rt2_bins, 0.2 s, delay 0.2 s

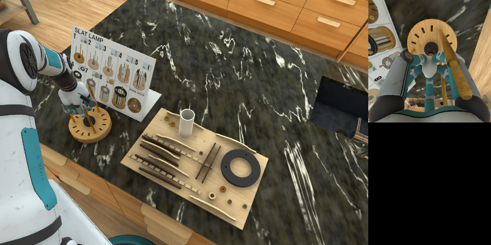R 401 514 136, 8 3 -100, -69 72 -3, 30, tips 0 -23 147, 22 -7 147, 14 18 147, -14 19 146, -22 -7 147. Base. Camera 190 -143 954, 45 32 -83, 66 -75 7

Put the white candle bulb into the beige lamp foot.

0 128 128 125 128 128 128 230 128 128 128 128 128 128 128 128 128 128 128 128 128 128 128 128 128 128
